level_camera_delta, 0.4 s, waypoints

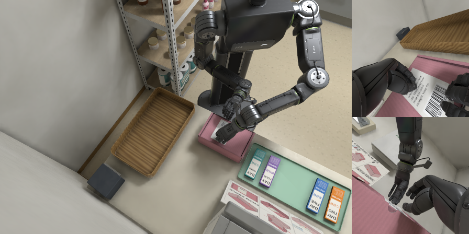R 180 1047 509, -48 40 -78, -22 -92 -34, 17, tips 12 24 104, 17 54 105, 3 54 105, -10 55 102, -23 56 92. L 135 1065 430, -9 99 13, 87 2 49, 4, tips 12 -31 105, 17 -47 105, 3 -46 104, -10 -47 102, -23 -50 92. Base. Camera 1162, -7 89 45, 100 7 0

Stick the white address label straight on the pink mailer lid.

R500501500500500500501t500499500i500500500m500499500r500499500l500500500 L500509499502500500509t500500500i500499500m499482507r498487504l500499500 B500500500
